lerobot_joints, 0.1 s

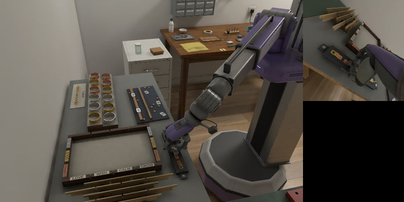R joints -42 80 191 -28 -53 50, 652 465 17, 0 0 -100, 100 6 0, 0, tips 17 34 104, 19 61 104, 7 33 78, -8 30 70, -18 31 63. Torso joints 683. Base. Camera 824 1043 652, -12 -82 -56, -99 15 -1
{"j1.pos": -42.0, "j2.pos": 80.2, "j3.pos": 190.7, "j4.pos": -28.1, "j5.pos": -53.3, "j6.pos": 50.3, "grip.pos": 0, "thumb_x.pos": 17.4, "thumb_y.pos": 34.4, "thumb_z.pos": 104.1, "index_x.pos": 18.9, "index_y.pos": 60.7, "index_z.pos": 104.4, "middle_x.pos": 6.8, "middle_y.pos": 33.3, "middle_z.pos": 77.8, "ring_x.pos": -7.9, "ring_y.pos": 29.8, "ring_z.pos": 69.9, "little_x.pos": -17.5, "little_y.pos": 31.4, "little_z.pos": 62.6, "t1.pos": 683.5, "forward.pos": 0.0, "left.pos": 0.0, "turn_left.pos": 0.0}

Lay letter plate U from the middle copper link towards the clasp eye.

{"j1.pos": -42.1, "j2.pos": 79.9, "j3.pos": 190.8, "j4.pos": -28.2, "j5.pos": -53.1, "j6.pos": 50.5, "grip.pos": 0, "thumb_x.pos": 17.8, "thumb_y.pos": 35.5, "thumb_z.pos": 102.9, "index_x.pos": 19.5, "index_y.pos": 56.9, "index_z.pos": 102.4, "middle_x.pos": 6.8, "middle_y.pos": 33.7, "middle_z.pos": 77.3, "ring_x.pos": -8.1, "ring_y.pos": 29.5, "ring_z.pos": 68.4, "little_x.pos": -16.6, "little_y.pos": 31.3, "little_z.pos": 62.9, "t1.pos": 683.5, "forward.pos": 0.1, "left.pos": -0.1, "turn_left.pos": 0.0}
